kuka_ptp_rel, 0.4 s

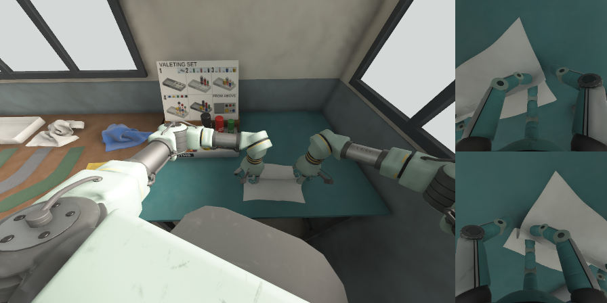R joints 81 25 -107 82 -119 81 104, 542 -141 42, 0 0 -100, -37 93 0, 24, tips 0 -44 147, 8 2 144, -8 2 144. L joints 64 22 -85 98 -149 108 151, 460 67 41, 0 0 -100, -36 93 0, 24, tips 0 44 147, 8 -2 144, -8 -1 144. Torso joints 442. Base. Head 22 50. Camera 99 29 653, 59 24 -77, 38 -93 0

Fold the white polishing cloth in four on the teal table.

R: PTP_REL {A1 3.08, A2 2.16, A3 0.29, A4 5.09, A5 0.18, A6 2.53, A7 1.27}
R: GRIP(9.0)
L: PTP_REL {A1 2.65, A2 0.33, A3 0.55, A4 4.00, A5 1.00, A6 3.50, A7 1.46}
L: GRIP(9.0)
